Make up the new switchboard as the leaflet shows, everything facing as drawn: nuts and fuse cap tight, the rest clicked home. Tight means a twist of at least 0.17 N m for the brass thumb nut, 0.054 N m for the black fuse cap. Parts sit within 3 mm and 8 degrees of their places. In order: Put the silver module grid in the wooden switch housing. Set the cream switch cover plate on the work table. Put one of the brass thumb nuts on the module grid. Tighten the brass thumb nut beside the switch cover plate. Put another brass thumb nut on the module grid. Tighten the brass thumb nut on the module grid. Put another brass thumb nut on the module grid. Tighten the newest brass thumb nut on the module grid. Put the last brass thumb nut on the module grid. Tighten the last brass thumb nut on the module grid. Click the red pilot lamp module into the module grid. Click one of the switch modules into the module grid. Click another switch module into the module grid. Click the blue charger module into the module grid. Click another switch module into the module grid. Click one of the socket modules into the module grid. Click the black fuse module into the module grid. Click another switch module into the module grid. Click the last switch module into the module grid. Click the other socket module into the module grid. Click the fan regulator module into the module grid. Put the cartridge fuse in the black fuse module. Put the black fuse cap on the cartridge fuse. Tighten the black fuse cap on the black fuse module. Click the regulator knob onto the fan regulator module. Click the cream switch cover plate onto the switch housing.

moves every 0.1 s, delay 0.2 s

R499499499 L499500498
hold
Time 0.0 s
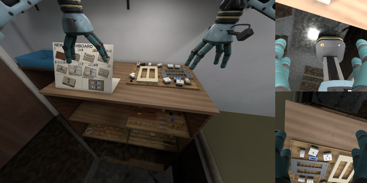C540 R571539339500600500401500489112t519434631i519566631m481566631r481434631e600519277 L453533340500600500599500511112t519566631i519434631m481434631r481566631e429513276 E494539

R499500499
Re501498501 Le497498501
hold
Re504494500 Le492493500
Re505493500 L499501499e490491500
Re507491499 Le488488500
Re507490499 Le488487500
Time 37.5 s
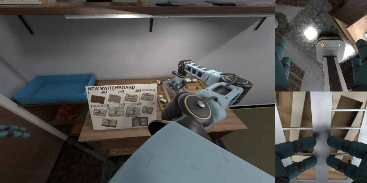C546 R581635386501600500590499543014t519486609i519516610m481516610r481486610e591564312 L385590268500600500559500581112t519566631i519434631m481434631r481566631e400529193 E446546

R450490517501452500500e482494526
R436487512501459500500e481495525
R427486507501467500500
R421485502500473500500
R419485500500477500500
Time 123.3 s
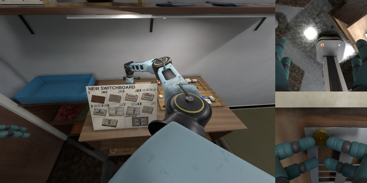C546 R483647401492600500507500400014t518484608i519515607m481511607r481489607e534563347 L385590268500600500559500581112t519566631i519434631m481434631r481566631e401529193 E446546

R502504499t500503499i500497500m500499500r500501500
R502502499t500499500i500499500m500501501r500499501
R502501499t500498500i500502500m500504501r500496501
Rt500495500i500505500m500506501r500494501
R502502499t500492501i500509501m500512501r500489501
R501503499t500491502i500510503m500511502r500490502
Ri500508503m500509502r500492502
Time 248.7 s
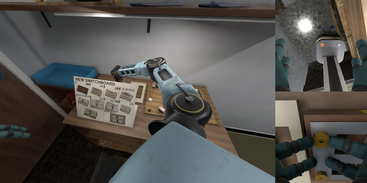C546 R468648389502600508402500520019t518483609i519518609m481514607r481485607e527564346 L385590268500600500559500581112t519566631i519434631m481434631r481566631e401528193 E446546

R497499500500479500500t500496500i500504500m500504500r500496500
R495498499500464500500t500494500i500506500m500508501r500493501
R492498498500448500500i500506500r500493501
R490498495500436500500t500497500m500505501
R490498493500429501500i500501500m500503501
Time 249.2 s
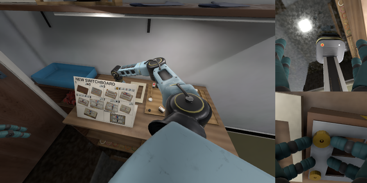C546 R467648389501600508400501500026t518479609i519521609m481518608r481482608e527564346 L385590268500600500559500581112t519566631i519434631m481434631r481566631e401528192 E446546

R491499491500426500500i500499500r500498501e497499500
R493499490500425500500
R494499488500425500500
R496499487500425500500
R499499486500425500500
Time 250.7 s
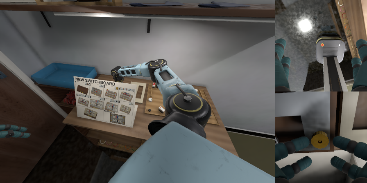C546 R466647379499600491599500485031t518476609i519524609m481523609r481477609e528566346 L385590268500600500559500581112t519566631i519434631m481434631r481566631e401528192 E446546

R511499506500425500500
R509499507500425499500
R507499509500425499500
R505499510500425499500
R503499511500425500500
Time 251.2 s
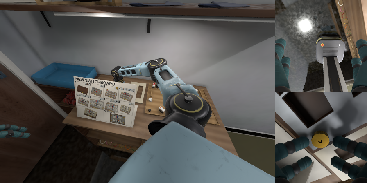C546 R471647381506600495564500577031t518476609i519524609m481523609r481477609e528565346 L385590268500600500559500581112t519566631i519434631m481434631r481566631e401528192 E446546

R500499511500425500500
R498499510500425500500
R496499509500431500500
R495499507500442500500
R496499504500459500500
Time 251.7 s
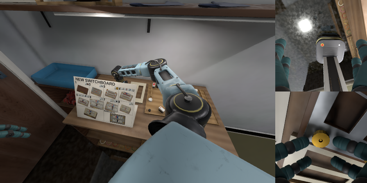C546 R472648386508600503467500594031t518476609i519524609m481523609r481477609e528565346 L385590268500600500559500581112t519566631i519434631m481434631r481566631e401528192 E446546

hold
R499499500501490500500
hold
hold
hold
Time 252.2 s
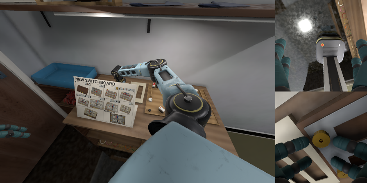C546 R470648388505600507422500563031t518476609i519524609m481523609r481477609e528565346 L385590268500600500559500581112t519566631i519434631m481434631r481566631e401528192 E446546

R501499498500501500500t500505500i500495500m500495500r500505500
R501499498500503500500
R501499498500504500500t500505500i500495500r500505500
R501499498500506500500m500498500r500502500
R502499497500515500500t500502499i500496498m500497498r500503498
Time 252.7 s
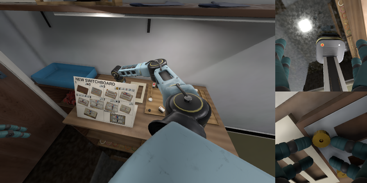C546 R470648388505600507423500564023t518481609i519520609m481519609r481481609e528565346 L385590268500600500559500581112t519566631i519434631m481434631r481566631e401528192 E446546

R503499495500526500500t500503498i500494496m500495497r500505497
R505499493500544500500t500504497i500493495m500494496r500506496e496498500
R505499490500558500500t500504497i500493496m500495497r500505497
R504499488500568500500t500504498i500493496m500496498r500504498
R503498487500573500500r500503498
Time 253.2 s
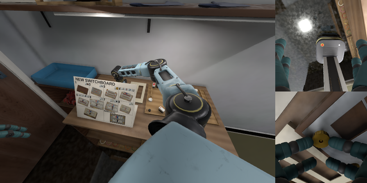C546 R471648387507600505447500585019t518482608i519517608m481514606r481486606e528565346 L385590268500600500559500581112t519566631i519434631m481434631r481566631e401528192 E446546

R500499487500574500500t500504498m500498499r500502499
R498499487500575500500t500506498i500492497m500497500r500503500
R495499488500575500500i500493497m500498500r500502500
R493499489500575500500t500505498i500494497m500499501r500501501
R491499491500575500500t500504498i500495497m500501501r500499501e497499500
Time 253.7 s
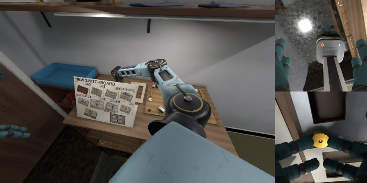C546 R471648382508600496542500591018t518483608i519516608m481510604r481490605e528565346 L385590268500600500559500581112t519566631i519434631m481434631r481566631e401528193 E446546

R490499493500575500500t500503499i500496498m500503502r500497502
R489499496500575500500t500502499i500497499m500504502r500496502
R489499498500575500500i500498499m500504502r500496502
R489499501500575500500t500502499i500498499m500503502
R489499503500575500500
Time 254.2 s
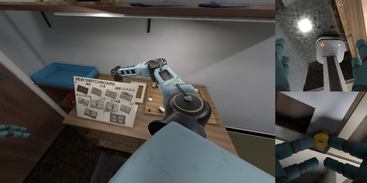C546 R467647379501600491599500511018t518482609i519517609m481512606r481488606e528565346 L385590268500600500559500581112t519566631i519434631m481434631r481566631e401528193 E446546

R491500506500576500500i500497498
R492500507500576500500t500503499i500496498m500499500r500501500
R494500509501575500500m500498499
R496499510501575500500e497498500
R498499511501575501500m500499499e498495500
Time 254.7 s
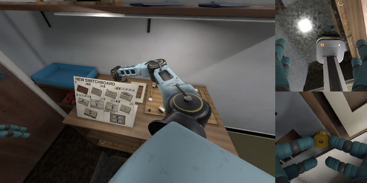C546 R463647381493600494560500420018t518483609i519517609m481514608r481486607e528565346 L385590268500600500559500581112t519566631i519434631m481434631r481566631e401528193 E446546

R501499511500575501500
R503499511500575501500m500501500r500499500
R506500510500575501500t500502499i500497499r500499501
R508500509500575500500m500502501
R510499508501575500500r500499501
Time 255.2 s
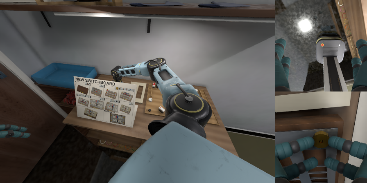C546 R462647386492600504454500411018t518483609i519518609m481513607r481487607e527564346 L385590268500600500559500581112t519566631i519434631m481434631r481566631e401528192 E446546

R511499506501575500500
R512499504501573500500
R511499502500564501500
R509499500500551501500
R506500499500532500500
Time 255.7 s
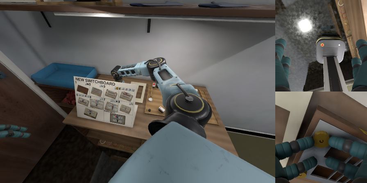C546 R466647389499600509402500482019t518483609i519518610m481514608r481486608e527564346 L385590268500600500559500581112t519566631i519434631m481434631r481566631e401528193 E446546

R504500499500517500500
hold
hold
hold
hold
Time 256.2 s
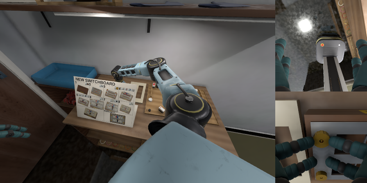C546 R468647389502600508402500520019t518483609i519518610m481514608r481486608e527564346 L385590268500600500559500581112t519566631i519434631m481434631r481566631e401528193 E446546

R500499500500496500500t500501500i500498499
R500499500500492500500t500499500i500499500
R498499500500483500500t500498500i500502500m500502500r500498500
R496499499500472500500t500496500i500505500m500505500r500495500
R493499498500456500500t500494500i500506499m500508500r500492500e496498500
R491499496500442500500i500506499m500507501r500493501
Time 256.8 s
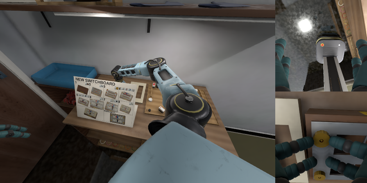C546 R468647389501600508401500513020t518482609i519519610m481515608r481486608e527564346 L385590268500600500559500581112t519566631i519434631m481434631r481566631e401528193 E446546

R490498494500433500500t500497500m500505501r500495501
R490499492500429500500i500501500r500497501
R492499491500427500500i500499500
R493499490500426501500
R495499489500426501500i500499500
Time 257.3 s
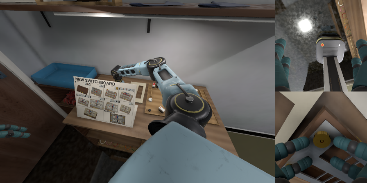C546 R464647388496600507418500442032t518477609i519525609m481522609r481478609e527564346 L385590268500600500559500581112t519566631i519434631m481434631r481566631e401528192 E446546

R498499487500426500500
R500499486500427500500
R502499486500427500500
R504499487500426500500
R507499489500426500500e498500500
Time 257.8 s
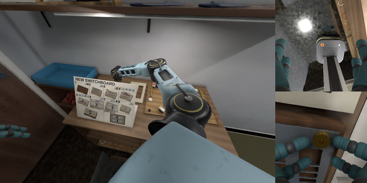C546 R462647384492600500505500400031t518477609i519524609m481523609r481477609e528565346 L385590268500600500559500581112t519566631i519434631m481434631r481566631e401528192 E446546

R509499490500426500500e498499500
R510499492500427500500e498499500
R511499494500427500500e497500500
R512499496500426500500
R513499499500426500500
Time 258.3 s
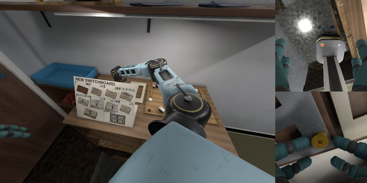C546 R465647380496600493587500451031t518477609i519524609m481523609r481477609e528565346 L385590268500600500559500581112t519566631i519434631m481434631r481566631e401528192 E446546

R512499501500426500500
R511499504500427499500
R510499506500427499500
R509499508500427499500
R507499508500426499500
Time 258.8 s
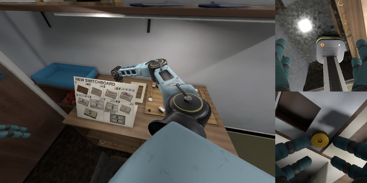C546 R470648380505600493582500557031t518477609i519524609m481523609r481477609e528565346 L385590268500600500559500581112t519566631i519434631m481434631r481566631e401528192 E446546

R505499509500426500500
R502499510500426500500
R500499511500427500500
R498499510500428499500e495498500
R497499508500438499500e495498500
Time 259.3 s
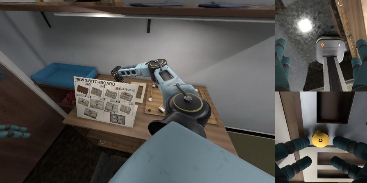C546 R472648384508600500506500600031t518477609i519524609m481523609r481477609e529565346 L385590268500600500559500581112t519566631i519434631m481434631r481566631e401528192 E446546

R496499506500450500500e496498500
R497499503500469500500
hold
R500499499500494500500
hold
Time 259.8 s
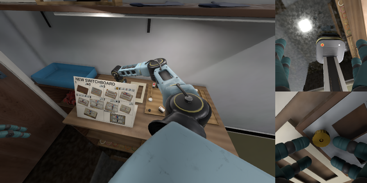C546 R471647387506600506432500574031t518477609i519524609m481523609r481477609e528564346 L385590268500600500559500581112t519566631i519434631m481434631r481566631e401528192 E446546

hold
hold
R500499499500501500500t500505500i500495500m500495500r500505500
R500499499501503500500
R501499498501504500500i500495500r500505500
R501499498500506500500t500504500i500495500m500496500r500504500
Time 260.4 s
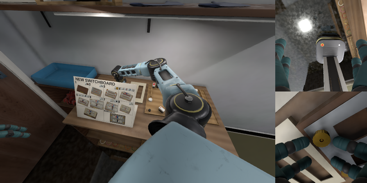C546 R470647388506600506429500570027t518479609i519522609m481521609r481479609e528564346 L385590268500600500559500581112t519566631i519434631m481434631r481566631e401528192 E446546

R502499497500514500500t500501499i500498499m500498499r500502499
R503499495500525500500t500503498i500495497m500495497r500505497
R504499492500541500500t500505496i500492494m500493495r500508494
R504499490500555500500
R503499488500564500500t500506497i500491495m500494497r500506496
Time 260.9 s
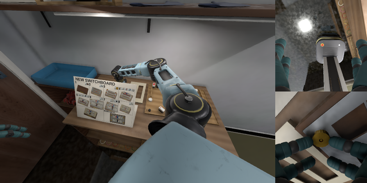C546 R471647387507600505439500579020t518482608i519518609m481516608r481483608e528565346 L385590268500600500559500581112t519566631i519434631m481434631r481566631e401528192 E446546

R502498488500568500500t500505498i500492496m500497499r500503499
R499498488501570500500t500505499i500493497m500499501r500501501
R497499488500570500500t500502500i500496499m500503503r500497503
R495500489500570500500i500498500m500504503r500496503e498499499
R494501490500570500500
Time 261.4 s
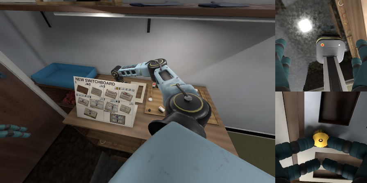C546 R472647383508600498517500599016t518484608i519516607m481509604r481491604e528565346 L385590268500600500559500581112t519566631i519434631m481434631r481566631e401528193 E446546

R492502492500571500500t500501500r500497502
R491502493500571500500i500501501m500502502r500497502
R490501496500571500500t500500501m500502501
R490501498500570500500m500502501
R490501500499570500500
